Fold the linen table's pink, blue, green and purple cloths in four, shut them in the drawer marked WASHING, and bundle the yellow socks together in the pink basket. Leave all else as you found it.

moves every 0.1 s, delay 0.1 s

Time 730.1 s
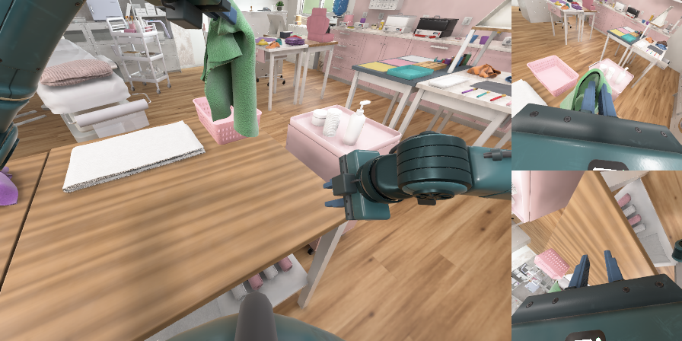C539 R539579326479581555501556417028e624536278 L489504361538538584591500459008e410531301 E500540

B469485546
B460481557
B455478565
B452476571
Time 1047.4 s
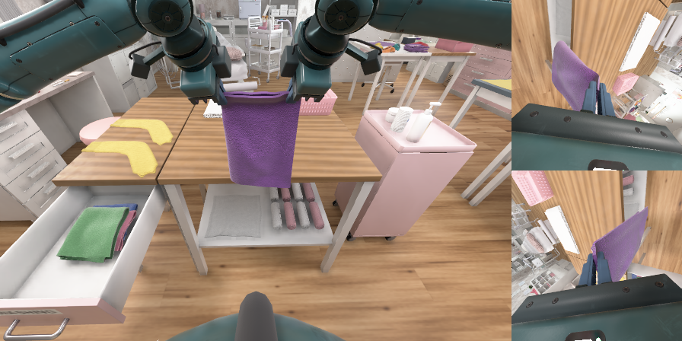C539 R518538358486577563501563423005e595506296 L482539358514576564498436577006e407523301 E500540

hold
hold
hold
hold
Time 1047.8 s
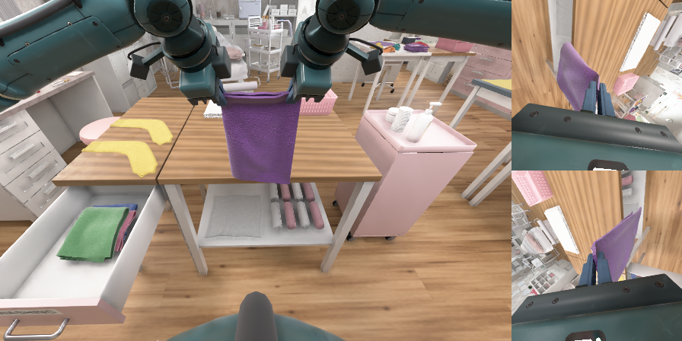C539 R518538358486577563501563423005e595506296 L482539358514576564498436577006e407523301 E500540

hold
hold
hold
hold
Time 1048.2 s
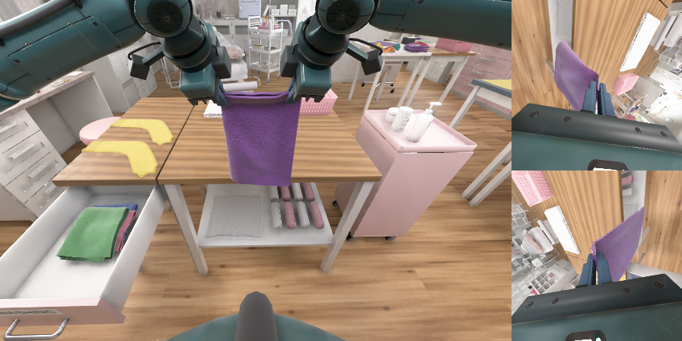C539 R518538358486577563501563423005e595506296 L482539358514576564499436577006e407523301 E500540

B501503500
B501506500
R499500500 B500508500
B499510500
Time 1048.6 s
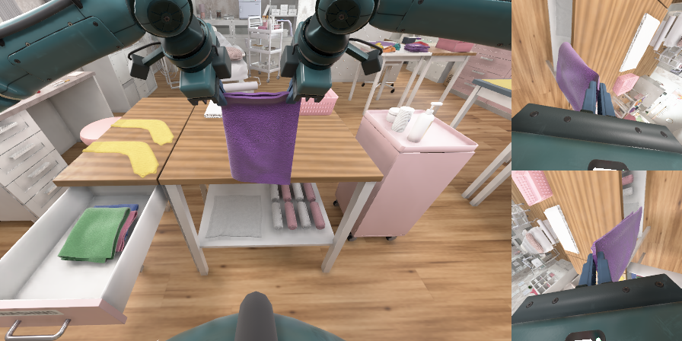C539 R518538358486577562501563423005e595506296 L482539358514576564499436577006e407522301 E500540

B499513500
B500516500
R499500500 B500519501
B500521501
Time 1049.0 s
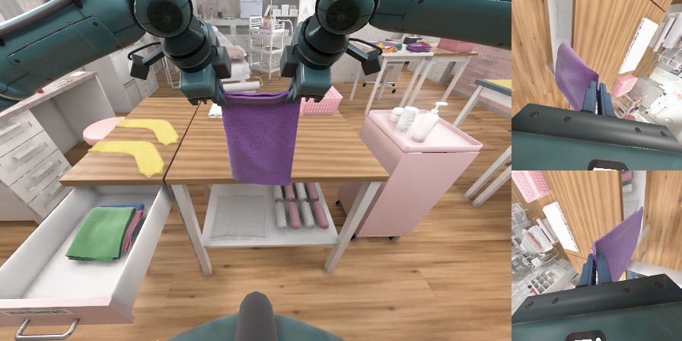C539 R517538358486577563501563423005e595506296 L482539358513576564499436577006e407523301 E500540

B499523500
B499525500
B499527500
B500529501
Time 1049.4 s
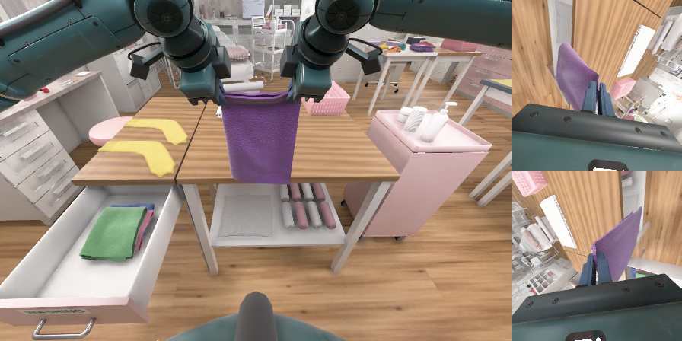C539 R517538358486577563501563423005e595506296 L482539358514576564499436577006e407523301 E500540

B500531501
B499533501
B499534500
B499535500
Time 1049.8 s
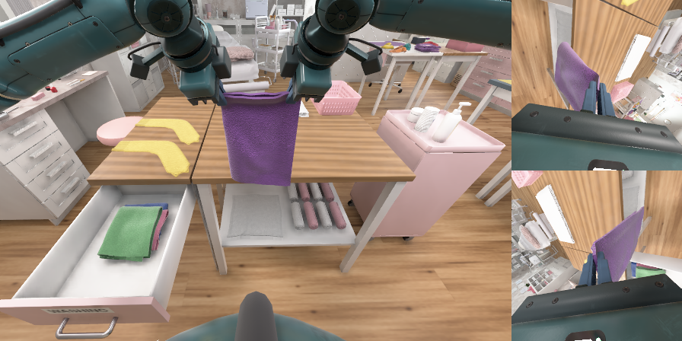C539 R517538358486577563501563423005e595506296 L482539358514576564499436577006e407523301 E500540

B499537501
B499538501
L499500500 B499539501
B499539500
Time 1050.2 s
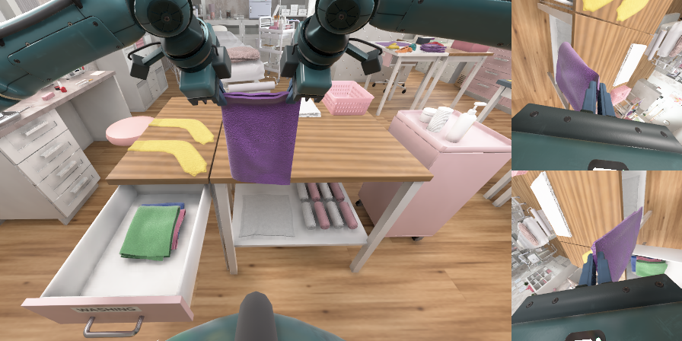C539 R517538358486577563501563423005e595506296 L482539358514576564499436577006e407523301 E500540

B499540500
B499541501
B499541501
B499541501
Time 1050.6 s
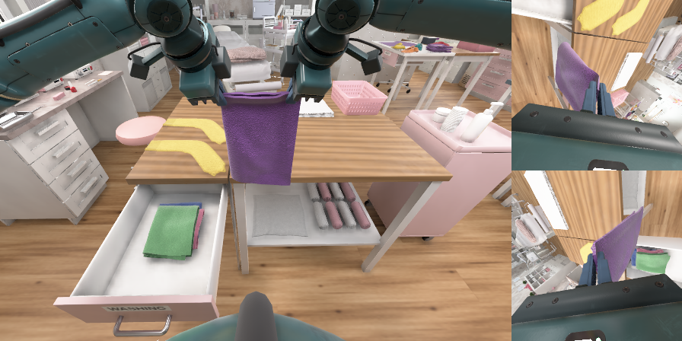C539 R517538358486577563501563423005e595506296 L482539358514576564498436577006e407523301 E500540

B499540500
B499540501
B499540501
B499539501
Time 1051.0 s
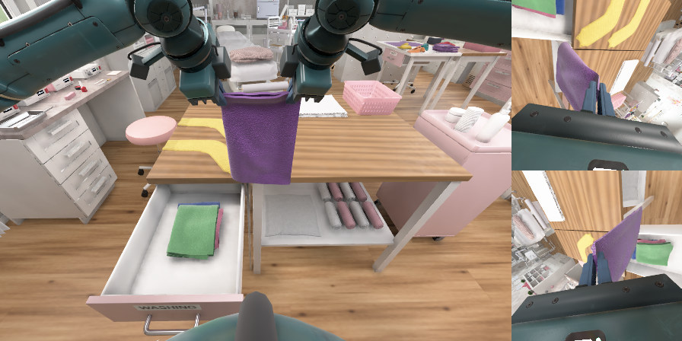C539 R517538358486577563501563423005e595506296 L482539358514576564499436577006e407523301 E500540

B500538500
B500537500
B499536501
B499535501
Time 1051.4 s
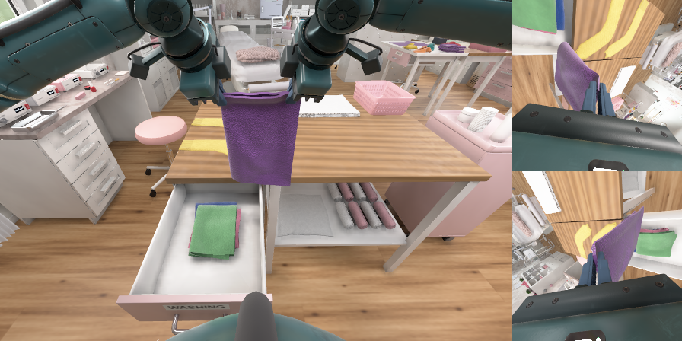C539 R517538358486577563501563423005e595506296 L482539358514576564499436577006e407523301 E500540

B499533501
B499532500
B499530500
B499528500
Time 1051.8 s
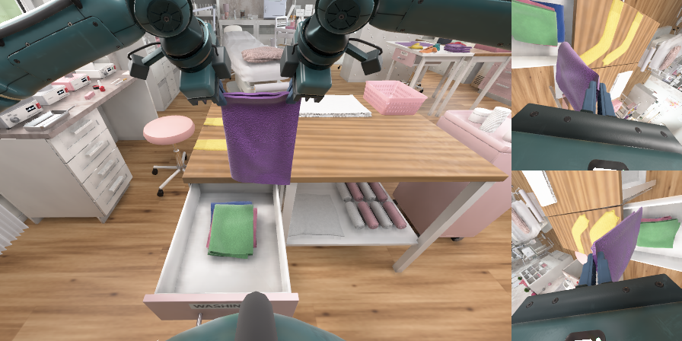C539 R517538358486577563501563423005e595506296 L482539358514576564499436577006e407523301 E500540

B500526501
B500524501
B500521500
B499519500
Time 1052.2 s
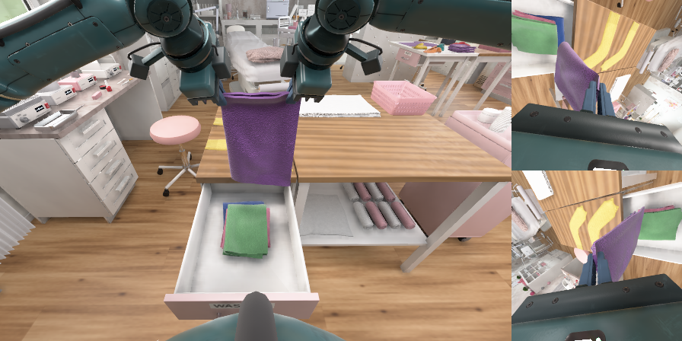C539 R518538358486577563501563423005e595506296 L482539358514576564498436577006e407523301 E500540

B499517500
B500514500
B500512500
B500509500
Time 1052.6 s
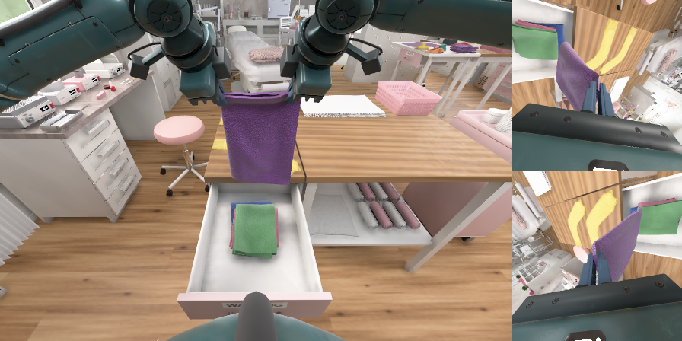C539 R517538358486577563501563423005e595506296 L482539358514576564499436577006e407523301 E500540

B500507500
hold
hold
hold
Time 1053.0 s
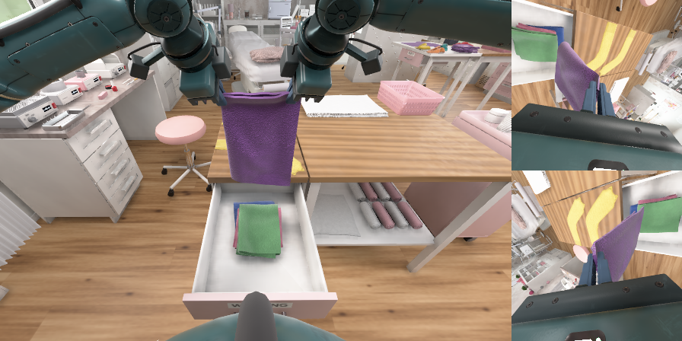C539 R518538358486577563501563423005e595506296 L482539358514576564499436577006e407523301 E500540

hold
hold
hold
hold
hold
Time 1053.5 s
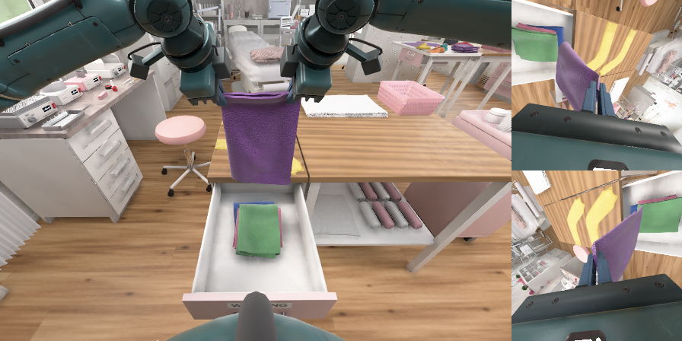C539 R517538358486577563501563423005e595506296 L482539358514576564499436577006e407523301 E500540

hold
hold
R500505494499500500500 L500505494499500500500
R500510487498500500500 L500510487498500500500
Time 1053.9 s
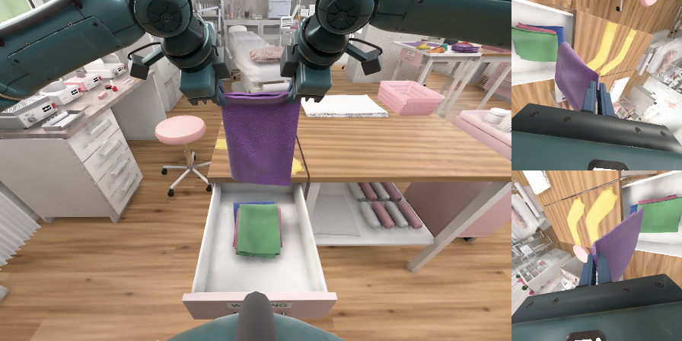C539 R517539357486577562501563422005e595506296 L482540357514576563499436577006e407523301 E500540

R500515480497500500500 L500516480497500500500
R500519475497500500500 L501520476496500500500
R500521473497500500500 L501522474496500500500
R500521474496500500500 L500521474496500501500
